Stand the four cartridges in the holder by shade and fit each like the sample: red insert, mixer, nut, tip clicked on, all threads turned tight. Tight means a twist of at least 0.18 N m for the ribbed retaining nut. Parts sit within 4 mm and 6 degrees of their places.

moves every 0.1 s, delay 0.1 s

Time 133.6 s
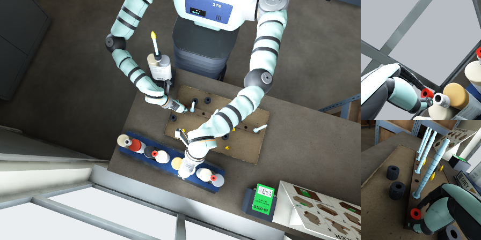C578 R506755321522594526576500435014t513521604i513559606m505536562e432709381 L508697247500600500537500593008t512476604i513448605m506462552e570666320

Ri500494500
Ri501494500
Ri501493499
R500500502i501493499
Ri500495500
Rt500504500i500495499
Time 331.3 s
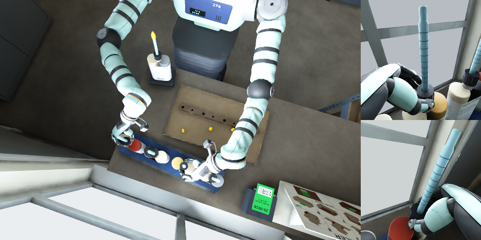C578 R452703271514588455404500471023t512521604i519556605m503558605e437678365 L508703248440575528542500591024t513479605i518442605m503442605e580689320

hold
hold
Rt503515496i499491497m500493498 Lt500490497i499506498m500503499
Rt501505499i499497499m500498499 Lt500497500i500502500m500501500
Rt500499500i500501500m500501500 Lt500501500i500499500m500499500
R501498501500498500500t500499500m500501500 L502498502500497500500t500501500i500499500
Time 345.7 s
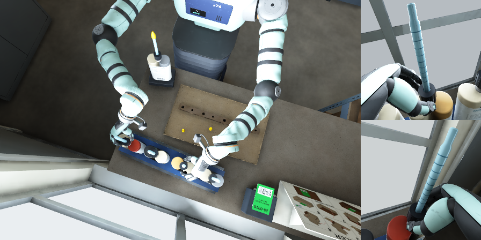C578 R451703272520589458409500458033t512517604i518562605m503562605e432675368 L509703249444582506510500599035t513485605i517437606m503438605e587690320

R498497498500451499500t500499500i500501500m500501500 L498498505500452501500
R499497498499451499500 L498498504500452500500
R499497498499453499500m500501500 L497499504500452500500
R500497498499459499500 L497499505500458500500
R501497498499466500500 L498499504500465499500
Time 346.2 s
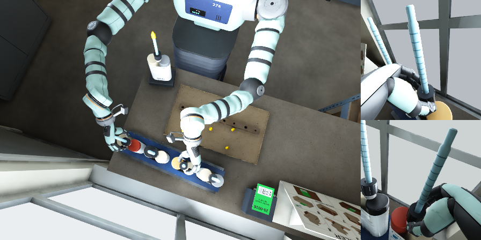C578 R450703271546588494484501401035t512515604i518563605m503563605e431678368 L508703249462581456424500564036t513485605i517436605m504436605e563690325

R503497500499475500500 L500499504500475499500
R505498503499488500500
L502499503501497500500
hold
hold
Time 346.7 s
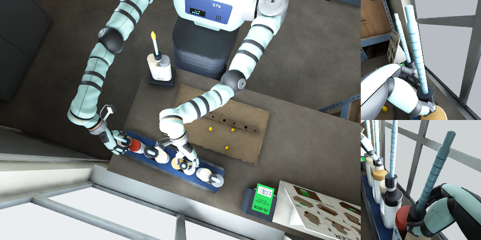C578 R451702271547588506514500401035t512515604i518563605m503564605e440674363 L508703250477582447408500539036t513485605i517436605m504436605e553684328

hold
hold
hold
L503498502
hold
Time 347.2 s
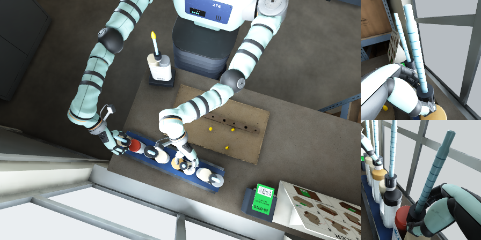C578 R451703271547588506514500401035t512515604i518563605m503564605e440674363 L508703250477582447408500540036t513485605i517436605m504436605e553684328

hold
R502498503
hold
Rt500503500i499498500m500498500 Lt500496500i500502500m500503500
Rt500509500i499492500m500492500 Lt500494500i500508500m500508500
Rt501502500i500498500m500499500 L502499502500501500500t500494500i500511500m500510500
Rt501507499i500497500m500499500 Lt500497500i500505500m500505500
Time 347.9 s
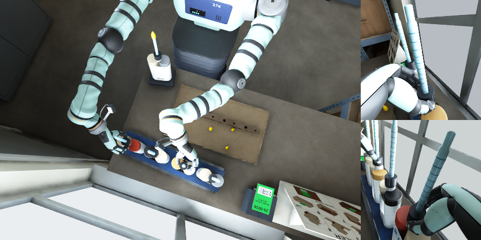C578 R451703271547588506513500401028t512519605i518559605m503559605e440674363 L508703250477582447408500540026t513482605i517442606m504443605e554685328

Rt501513497i500494498m500498499 Li500501500m500500499
Rt502518495i500490497m500495498 Lt500490498i500504499m500501499
R502498503500503500500 L501499501500502500500t501483495i500509497m500504498
R501498503500515500500t502518495i499489497m500494499 L503499500500514500500t501480494i500513496m500506498
R501498504500528501500t502517495 L504498500500527500500
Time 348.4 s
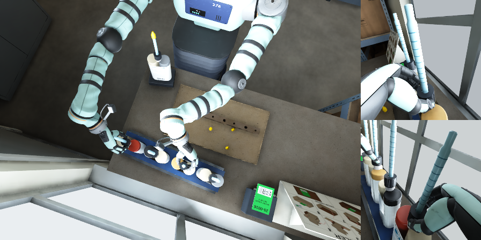C578 R451703271547588502504500400024t513522604i518558605m503559605e435677366 L508703249473582450412500548024t513479604i518442605m503443605e557687326

R502498505500538500500 L505498499500538500500t501481494i499514496m500507498
R503499506500544500500 L505499498500545500500e558508486
R504499505500547499500 L505499498500548500500
R504499504499548499500 L504499497501549501500
R503499503499548500500 L502499496501549501500
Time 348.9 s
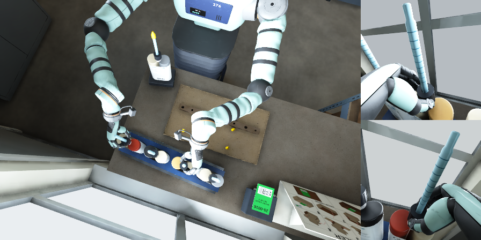C578 R452703272536588471436500423024t513522604i517558605m503559605e425676374 L509703249447583481467500594023t514479604i518442605m503444605e580692321

R503499502500548500500 L502499496500548501500
R503499502500545500500 L501498496499544501500
R503498502500539500500 L500498496499539501500
R502498502500525500500e528494483 L500498499500525501500
hold
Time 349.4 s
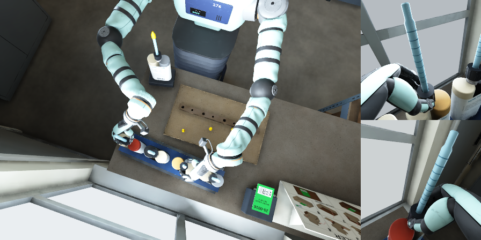C578 R452703272503588452400500494024t513522604i517558605m503559605e441672362 L509703248449582527547500588023t514480604i518443605m503444605e579683319

R501498503
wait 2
Rt501514496i500491498m500495498 Lt500484496i500511497m500504499
Rt500505499i500497500m500498500 Lt500494499i500504499m500502500
Rt500499500i500501500m500501500 Lt500501500i500499500m500499500
R500498502500497500500t500499500m500501500 L501498503500497500500t500501500m500499500
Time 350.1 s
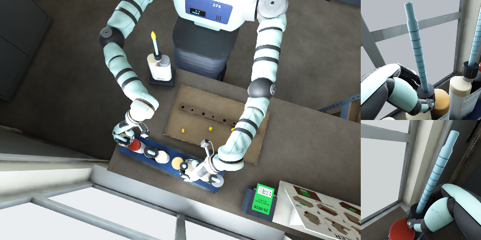C578 R452703272502588453400500495025t513521604i518559605m503559605e442671361 L509703248450582527547500588025t514481605i518442605m503444605e579683319

R499499502500485500500t500499500i500502500m500502500 L502498503500485500500t500501500i500498500m500498500
R498499501500471499500t500498500i500502500m500503500 L502498505500471500500t500502500i500498500m500497500
R497498501501461499500t500497500i500503500m500503500 L501498507500461500500t500504500i500496500m500495500
R497498501500454500500 L499499508500455500500t499503500m500495500
R497499500500452500500 L498499507500453500500
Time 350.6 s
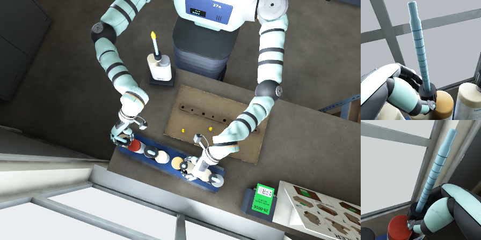C578 R452703272524589460413500450033t513518604i518563605m503563605e428674371 L509703249443582501502500600033t514484605i518438605m503439605e588690320

R497499498500452499500 L498498505499452500500
R497498497499451499500 L498498504499451500500
R498497497499453499500t500499500 L497499504500452500500
R499497498499459499500t500498500i500499500 L497499504500458500500
R501498499499465499500 L498499504500464499500
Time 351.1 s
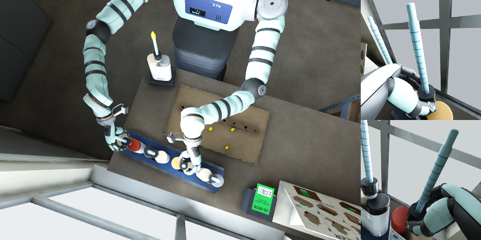C578 R451703271545589490477501403034t513517604i518564605m503564605e428677371 L509703249459582459429500570036t513485605i518437605m503437605e570690322

R504498501499475500500 L500499504500476499500
Ri500501500 L501499504501489499500
R503498503500498501500i500501500
L502499503500500500500
hold
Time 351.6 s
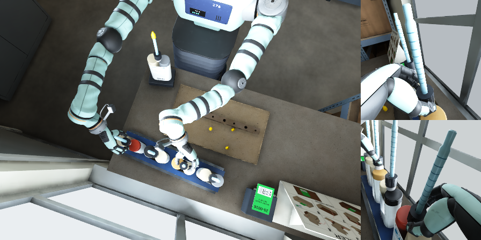C578 R451703271547588506513500401036t513515604i518564605m503564605e439674363 L508703249478582447408500540036t513485605i518437605m503437605e554684327

hold
Rm501499500 Lt500498500i500501500
Rt500506500i500495500m501494500 Lt500493500i500506500m500506500
Rt500511500i500489500m500489500 Li500510500m500511500
Rt500504500i500498500m500499500 Lt499494500i500505500m500505500
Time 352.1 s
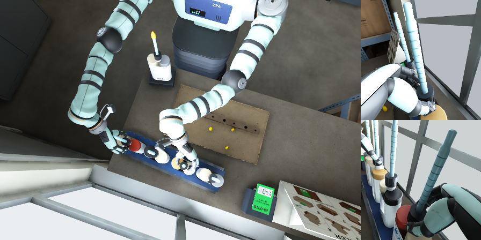C578 R451703271547588506513500401030t513518604i518561605m504560605e439674363 L508703249477582447408500540029t513482605i518440605m503440605e554684327

Rt501509498i500496499m500498499 L502498502t499500500i500501500m500503500
Rt501517495i500492497m500496497 Lt500491498i500505498m501501499
R501498502500503500500t501517495i499490498m500494498 L502498502500503500500t501484496i499510497m501504498
R501498502500515500500t501518495i499488497m500492498 L503498501500515500500t502479493i499513496m501506497
R501498504500528501500t501517495 L504498500500527500500t502480494m500506498
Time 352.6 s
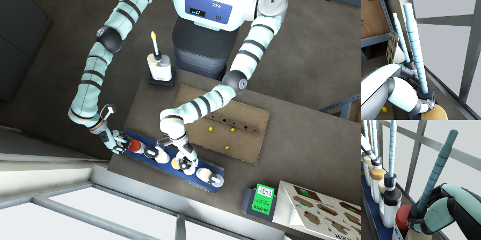C578 R451703271547588504508501400024t513522604i518558605m503559605e438675364 L508703249475582448410500544024t513480605i518443605m504443605e555684327

R503499506500537500500t502517495 L505498500500538500500i500514496m500506498e552512484
R504499506499544500500 L505499499500545500500
R504499505499547500500 L505499498501548501500
R504499503500548499500 L504499497501549501500
R503499502500549499500 L502498497500549500500
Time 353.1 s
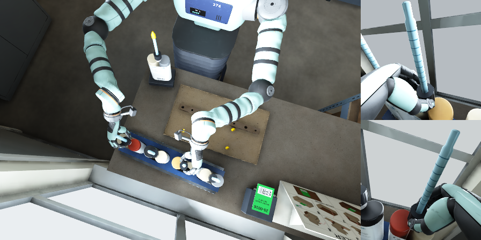C578 R452703272536588470437500422024t512522604i518558605m503559605e424674374 L509704249447583481466500594024t514480604i519443605m503444605e581691321

R503499502500548500500 L502498496500548501500
R503499501500545500500 L501498496500545501500
R504498501500539500500e541493473 L500498496500539501500
R503498502500525500500 L500498500500524501500
L500498503500509501500
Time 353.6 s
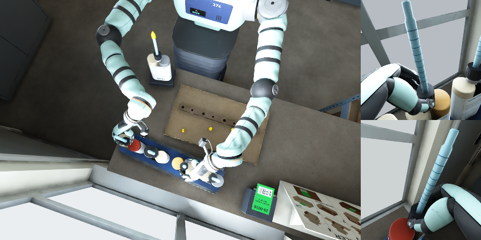C578 R452703271505588452400500491024t512522604i518558605m503559605e439670363 L508704248449582526544499590023t514480605i519443605m503444605e581684319

R502498503501502500500
hold
hold
R501498501
hold
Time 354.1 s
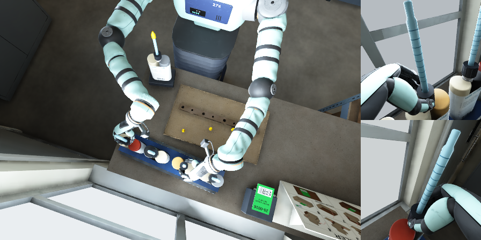C578 R452703272502588453400500495024t512522604i518558605m503559605e442669361 L508704248450582527547500588023t514480604i519443605m503444605e579682319

hold
L501497503
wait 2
Rt501510498i500494499m500496499 Lt500489497i499508498m500503499
Rt500501500i500499500m500499500 Lt500499500i500501500m500501500
Rt500499500i500501500m500501500 Lt500501500i500499500m500499500
R500499502500497500500t500499500i500501500m500501500 L502497502500497500500t500501500i500498500m500498500
R500499502500485500500t500498500i500502500m500502500 L502497503500485500500t500501500i500498500m500498500
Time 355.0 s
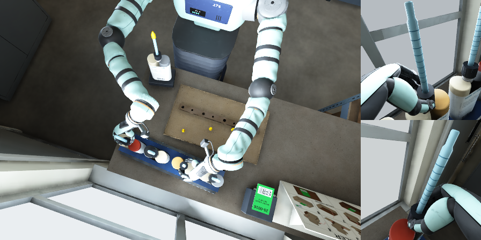C578 R452703272503588453400500494027t512520604i518560605m503560606e442669361 L508703248450582527547500588027t514482605i519441606m503443605e580683319

R499499502500471500500t500497500i500502500m500502500 L502498505499471500500t500502500i500498500m500497500
R497499502500460500500t500496500i500503500m500504500 L501499507499461500500t500504500i500496500m500495500
R497498501500454499500 L499499508500455500500t500503500
R496498500500453499500m500502499 L498498506500453501500i499498500
R496499499500452499500m500500499 L498498504500452501500t499500500
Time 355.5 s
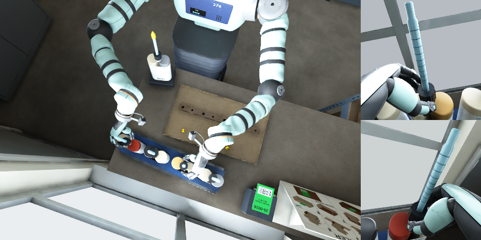C578 R452703272531589465424501435035t512517604i518564605m503565606e426673372 L509704250444583491484500599035t513485605i519437606m503437605e587688320

R497499498499452499500i500499500m500499500 L498498504500451500500
R497498497499453499500t501499500 L498499504500452500500
R499497498499459500500 L498498504500458500500
R501498499499466500500 L498499504500465499500
R503498500499475500500m501500500 L499499504500475499500
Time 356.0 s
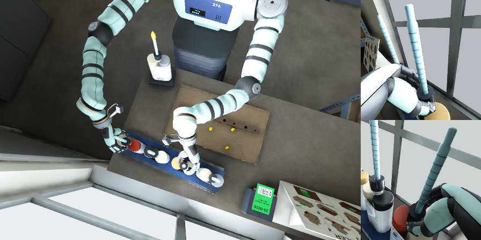C578 R451703271547588496491500400035t513516604i518563605m503564605e430677369 L508703249465581454419499559036t513485605i518437606m503437605e565687323

hold
R503498503500497501500 L503499503501497499500
hold
L501499503500500500500
hold
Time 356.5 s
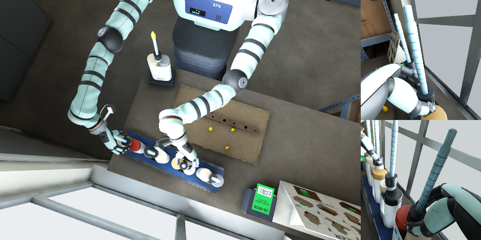C578 R451703271547588506514500401036t513515604i518563605m504564606e439674363 L508703249478582447408501540036t513485605i518437606m503437605e554682327

hold
L502499502
Rt500502500i500497500m500497500 Lt500496500i500504500m500503500
Rt500508500i500494500m500491500 Lt500491500i500506500m500508500
Rt500510500m500489500 Lt500494500i500506500m500510500
R502498503500501500500t500501500i500494500m500494500 Lt500498500i500506500m500505500
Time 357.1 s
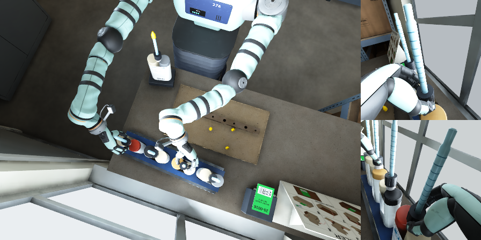C578 R451703271547588506514500401028t513519605i518559606m504559606e439674363 L508703250478582447408501540027t513481605i518441606m503442605e554683327

Rt500501499i500498499m500498499 Lt500495499i500504499m500500499
Rt501509498i500495499m500497498 Lt501487497i500507498m500502499
R501499503500502500500t501518496i499492498m500495498 L501499502500503500500t502480494i499511496m501504498
R500498503500514500500t502521494i499488496m500493497 L503498501500515500500t502479494i499512496m501506498
R500498504500528501500t501516496i499491497m500494498 L504498500500527500500i499514496m500507498e543514485
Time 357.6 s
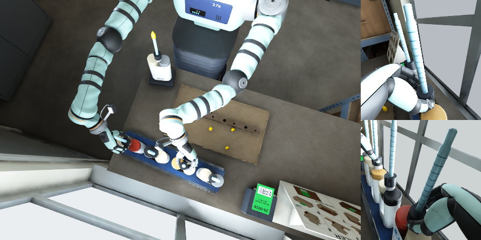C578 R451703271547588506512500401025t513520604i518557605m504557606e438674364 L508703250477582448409501541024t513479605i518442605m503442605e555683327

R502499506500538500500 L505498500500538500500m500507498
R503499506500544500500t501517495i500490497m500493497 L506498499501545500500
R503499505500547500500t501519495i500488497 L505499498501548501500
R503499505499548500500e506485494 L504499497500549501500
R503499504499548500500m500492498e519487482 L503499497500549500500
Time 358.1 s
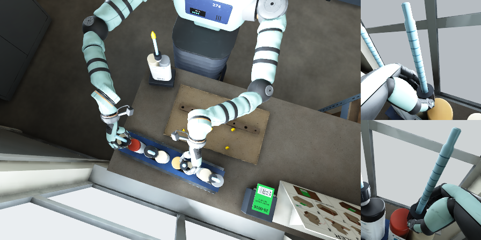C578 R451703272536588471437501423024t513521604i518557605m503558605e425671373 L508704250447582481467500594023t513479605i517442605m503443605e586689320

R503499503500548500500e530490475 L502499497500548500500
R503499502500545500500 L501498496500544501500
R503498501500540500500 L501498496500539501500
R502498502500525501500 L500498499500525501500
hold
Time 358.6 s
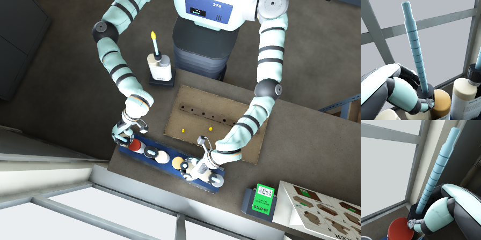C578 R452703272504588452400500491024t512521604i518557605m503557606e441668362 L509704249449582526545500590023t514479605i518442605m503443605e581682319

R501498503501502500500t502516495i499490497m501493497
Rt502518495 L501498503t500480493
Rt502513497i499493498m500494498
hold
Rm500494498
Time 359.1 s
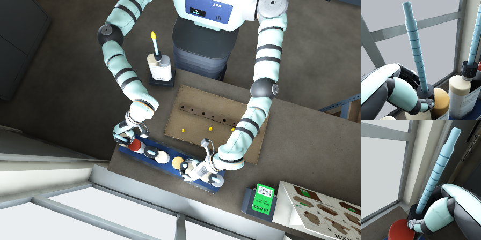C578 R452703272502588453400500495024t512520604i518557605m504557605e442667361 L509704249450582527547500588023t513479604i518442605m503443605e581682319

R500498502
R499498501
hold
hold
hold
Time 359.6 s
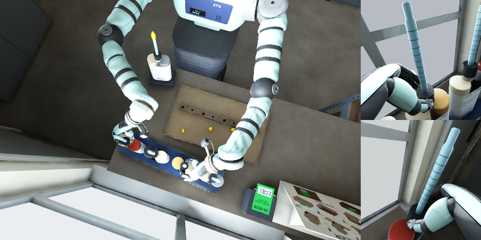C578 R451703272502588453400500495025t513520604i518557605m503557605e442667361 L509704249450582527547500588023t513479604i518442605m503443605e581682319

Rt501507498i500496499m500497499 Lt500489497i500507498m500503499
R501498502500499500500t500501500i500499500m500499500 Lt500499500i500501500m500501500
Rt500499500i500501500m500501500 Lt500501500i500499500m500499500
R500498502500498500500t500499500i500502500m500502500 L501498503500497500500t500501500i500499500m500498500
R499499502500485500500t500498500i500502500m500502500 L502498503500485500500t500501500i500498500m500498500
R498499502500471500500t500498500i500503500m500503500 L502498504500472500500t500502500i500498500m500497500
R497498501500461500500t500496500i500504500m500504500 L500498507500462500500t500504500i500496500m500496500
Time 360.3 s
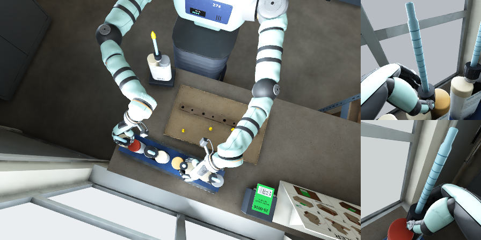C578 R451704272507588454401500485029t513518605i518559605m503559606e438668363 L509704248448582522538500592028t513481604i518440606m503441605e584684319

R497498500500455499500t500498500 L499499508500457500500
R497498500500452499500 L498499506500454501500i500498500m500498500
R497498499499451499500 L497499504500453501500
R498498498499451499500 L497499503500452500500
R498498497499453499500 L498498503500453500500
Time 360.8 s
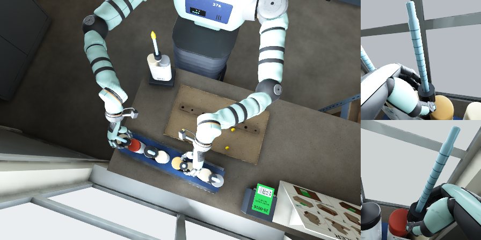C578 R451704272541589479452501412036t513515605i518563606m503563606e425674373 L509704250449582473452500588036t513485604i518436606m503437605e579687320

R499498497499459499500 L499498504499460499500
R501498498499465500500 L499499504500466499500
R503498501499475500500 L500500504501475499500
R504498503499488500500
R503498503 L502499503500497500500
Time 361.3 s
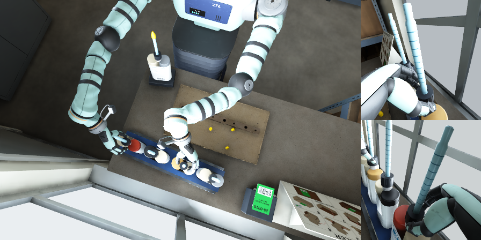C578 R450703271547588506513500401036t513515605i518563606m503563606e439673363 L508704249475582449410500544036t513485604i518436606m503437605e558683325

hold
hold
hold
hold
R503498504
R503498504 L502499502
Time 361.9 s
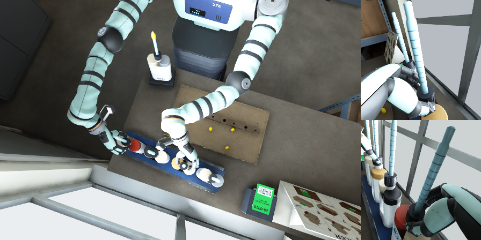C578 R451703271547588506514500401036t513515605i518563606m503563606e440673363 L508704249475582448410500543036t513485604i518436606m503437605e558683325

hold
hold
Rt500504500i500497500m500496500 Lt500497500i500504500m500503500
R502498503500501500500t500506500i500491500m500494500 L501499501500501500500t500491500i500509500m500508500
Rt500506500i500494500m500494500 Lt500497500i500502500m500501500
Rt500505500i500494500m500494500 L502498502t500492498i500504498m500501499
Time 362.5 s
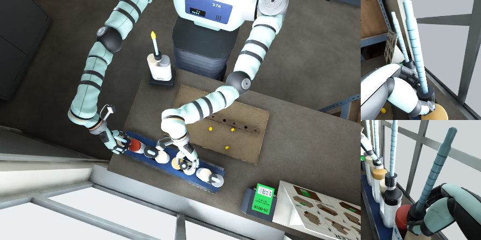C578 R451703271547588506513500401028t513519605i518559606m503559606e438674364 L508704249475582448410500544027t513481605i518441606m503441605e558683325

Rt500503499i500496499m500498499 Lt501486496i499507497m500502498
R501498502500502500500t501510498i499491498m500496498 L502499501500502500500t501482495i499511497m501505498
R500498503500514501500t501518495i499488496m500494497 L503498501500512500500
R501498505500528501500t502520494i499487496 L504498501500523500500t502483495i500511497m500505499
R503499506500538500500t502520494i499486496m501493498e468495525 L505498500500533500500
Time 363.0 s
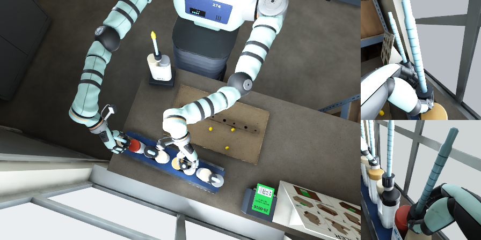C578 R451703271547588502504500400025t513520605i518557606m503557605e434675366 L508704249471582451414500551024t513479604i517442605m504442604e561684324

R503499506500545499500e479485518 L505498499500539500500
R504499506500547499500 L505498498500538500500t501483495
R504499505500548500500 L504498498500534501500
R503499503500548501500 L503498499500522501500
R503499503500548501500
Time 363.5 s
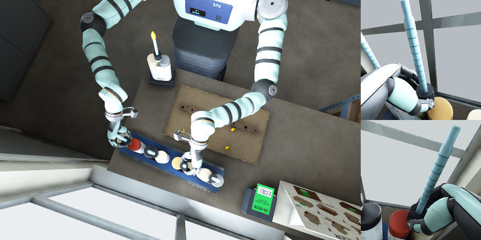C578 R451703272534588468430501429024t512521604i518557606m504558605e425669373 L508704249447582478462500592024t514479604i518442605m503443604e584688320

R504499503500545500500
R504498502500539501500
R503498502500524501500
R502498502500509501500
Rt502514496i500490497m500494498 Lt498482495i500510498m501502500
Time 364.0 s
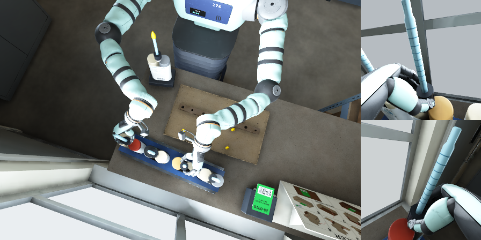C578 R452703272503588453400500494024t512521604i518556606m504557605e441666362 L509704249446582482468500595024t515480604i518442604m503443604e586688320

Rt502514497
hold
Rm500495498
hold
R501498501
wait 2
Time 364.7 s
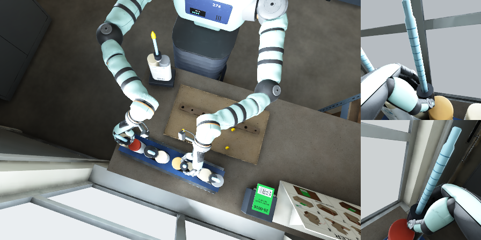C578 R452703272502588453400500495025t512520605i518556606m504558605e442666361 L509704249446582482468500595024t514479604i518442605m504443605e586688320

Rt502512497i499492498m500496499 Lt498486496i499509498m500503499
Rt501504499i500497499m500498499 Lt499495499i500503500m500501500
Rt500499500i500501500m500501500 Lt500501500i500499500m500499500
R500498502500498500500t500499500i500501500m500501500 Lt500501500
R499498501500485500500t500498500i500501500m500502500 Lt500501500i500498500m500498500
R498499501500471500500t500498500i500502500m500502500e472502518 Lt500501500i500497500m500497500
R497499501500461499500t500495500i500505500m500505500 Lt500502500i500496500m500496500
R497499501500454499500t500497500i499505499m500504500 L500498502t500502499i500498500
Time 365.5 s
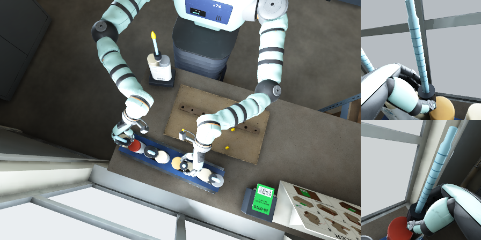C578 R452704272513588455404500473030t512518605i519560606m503560606e435666366 L509704249446582482469500595030t515483605i518439605m504440605e586688320

R497498500500452500500m500502500
R498498498500452500500i499501500 Lt499501500m500499500
R498498497500452499500
R498497497499453499500i500499500 Li500499500
R500497498499459499500 Lt499500500m500499500
